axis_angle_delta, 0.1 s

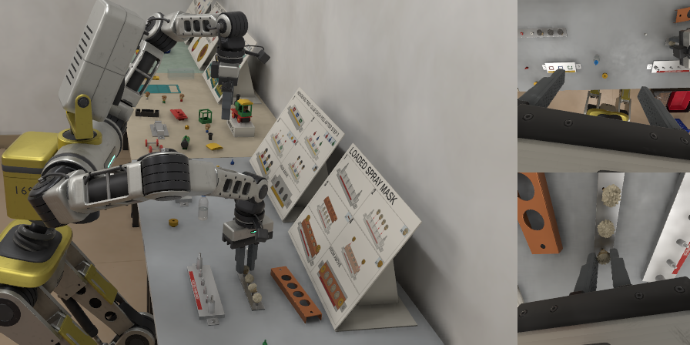R 456 -119 32, 0 0 -100, -83 -56 0, 20. L 380 137 338, 0 0 -100, 0 -100 0, 110. Base. Camera 451 -1409 864, 1 91 -41, 100 2 7

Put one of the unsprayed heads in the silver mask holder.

right position: 0.0 0.0 0.7; gripper: 1.6
left position: 0.0 0.0 0.0
